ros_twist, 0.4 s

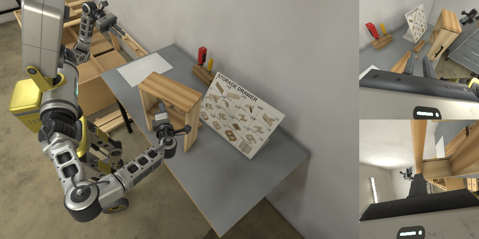R 439 -172 367, 13 98 -11, 14 -13 -98, 0. L 340 348 412, 62 -64 -46, -72 -69 0, 20. Base. Camera 359 -710 1001, 17 57 -80, 96 -28 0

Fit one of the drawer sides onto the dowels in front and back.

right_twist: {linear: {x: -0.020, y: 0.010, z: 0.028}, angular: {x: -0.87, y: -0.73, z: 0.55}}
right_gripper: {position: 0.000}
left_twist: {linear: {x: 0.000, y: 0.000, z: 0.000}, angular: {x: 0.00, y: 0.00, z: 0.00}}
left_gripper: {position: 0.020}
cmd_vel: {linear: {x: 0.000, y: 0.000}, angular: {z: 0.000}}
